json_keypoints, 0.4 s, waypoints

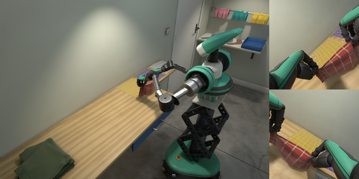R 493 56 985, 12 19 -97, 99 5 13, 0, tips 16 41 125, 22 50 126, 8 50 125, -13 47 122, -28 49 109. L 498 233 1010, 19 -3 -98, -97 18 -19, 0, tips 15 -38 125, 22 -51 126, 6 -49 126, -12 -47 122, -28 -49 109. Base. Camera -337 1403 1924, 51 -65 -56, -78 -62 1
{"right": {"points": [479.0, 32.9, 1101.8, 483.0, 55.4, 983.6, 502.8, 56.3, 986.2], "thumb": [15.6, 41.2, 124.9], "index": [21.7, 50.1, 125.6], "middle": [8.2, 50.5, 125.4], "ring": [-12.7, 46.5, 121.8], "little": [-27.8, 49.2, 109.3]}, "left": {"points": [475.5, 236.3, 1127.6, 488.4, 234.6, 1007.9, 507.7, 231.1, 1011.7], "thumb": [15.0, -37.8, 125.0], "index": [21.8, -50.8, 125.8], "middle": [5.7, -49.3, 125.6], "ring": [-12.4, -47.4, 122.0], "little": [-28.1, -48.7, 109.3]}, "base": [0.0, 0.0, 0.000]}

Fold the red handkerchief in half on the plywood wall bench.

{"right": {"points": [477.9, 34.0, 1126.2, 488.9, 53.3, 1007.8, 508.5, 54.6, 1011.6], "thumb": [20.5, 82.0, 100.7], "index": [18.4, 27.0, 113.6], "middle": [5.5, 38.8, 118.7], "ring": [-12.7, 47.2, 121.8], "little": [-27.7, 49.4, 109.3]}, "left": {"points": [475.4, 236.2, 1127.7, 488.3, 234.5, 1008.0, 507.6, 231.0, 1011.8], "thumb": [20.9, -79.8, 101.3], "index": [18.1, -25.6, 112.8], "middle": [4.9, -36.9, 118.7], "ring": [-12.4, -48.1, 121.9], "little": [-28.0, -48.7, 109.3]}, "base": [0.0, -0.1, 0.000]}
